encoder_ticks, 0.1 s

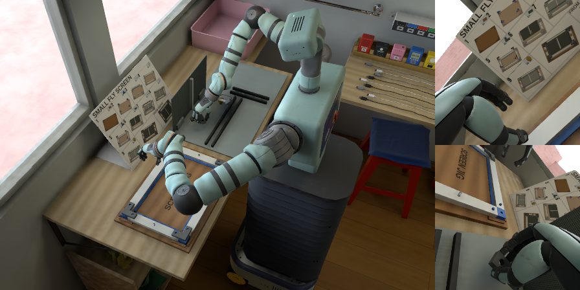R joints 100 44 -123 107 31 -22 93, 459 -65 84, 0 0 -100, 65 76 0, 17, tips 13 23 104, 18 52 105, 3 52 105. L joints 52 67 -60 113 53 -70 89, 521 252 127, 10 0 -99, -99 0 -10, 42, tips 12 -12 105, 18 -66 105, 3 -66 105. Torso joints 290. Base. Camera -153 1077 1384, 28 -60 -75, -91 -43 0
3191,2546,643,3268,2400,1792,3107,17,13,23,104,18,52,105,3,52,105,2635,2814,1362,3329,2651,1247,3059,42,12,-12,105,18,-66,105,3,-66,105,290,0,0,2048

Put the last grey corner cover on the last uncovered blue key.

3222,2475,621,3198,2391,1904,3038,2,15,40,99,18,43,102,4,46,103,2635,2815,1363,3329,2651,1247,3059,42,12,-11,105,17,-67,105,3,-66,105,290,0,0,2048
